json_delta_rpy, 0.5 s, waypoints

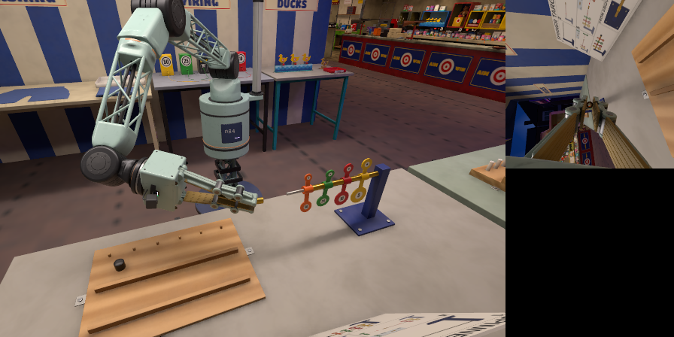R 990 -220 159, 43 87 -23, -27 -11 -96, 14. Camera 1449 -386 547, -80 31 -52, 36 93 1

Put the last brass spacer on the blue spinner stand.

{"arm": {"position": {"x": 5.7, "y": 40.7, "z": 4.9}, "rotation": {"roll": 6.9, "pitch": -1.0, "yaw": -0.1}, "grip": 0.00}}
